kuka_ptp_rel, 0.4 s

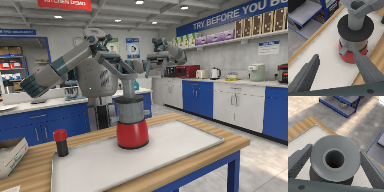R joints 82 12 -56 114 -125 89 45, 617 121 347, 56 54 -64, 69 -72 0, 109. L joints 115 78 -91 132 -86 61 21, 536 288 328, 56 -43 -71, -61 -79 0, 78. Torso joints 718. Camera 1389 -41 390, -94 29 -19, 30 95 -7

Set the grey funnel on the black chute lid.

R: PTP_REL {A1 0.07, A2 -0.05, A3 -0.11, A4 -0.06, A5 0.06, A6 0.15, A7 -0.05}
R: GRIP(99.3)
